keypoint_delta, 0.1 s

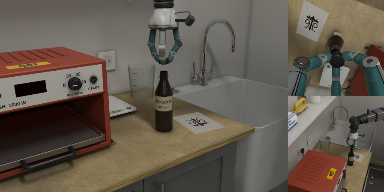R 58 163 881, 0 100 0, -94 0 -35, 22, tips 0 -18 147, 19 11 147, -15 9 146. Camera 401, -1 31 95, 100 2 0

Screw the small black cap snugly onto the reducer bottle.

R499500505486500496513500507t501518492i477484485m520489489
